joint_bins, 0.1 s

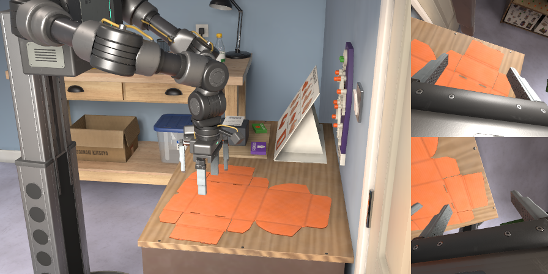R joints 85 34 -107 83 -70 -2 140, 560 -295 187, 0 0 -100, 0 -100 0, 110. L joints 59 -2 -81 72 -45 -24 62, 517 -185 171, 19 -61 -77, -97 -23 -6, 110. Torso joints 925. Base. Camera 902 -1486 785, -26 90 -36, 96 27 -2

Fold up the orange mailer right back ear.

128 128 128 128 128 128 128 255 141 130 112 129 121 140 135 255 128 128 128 128
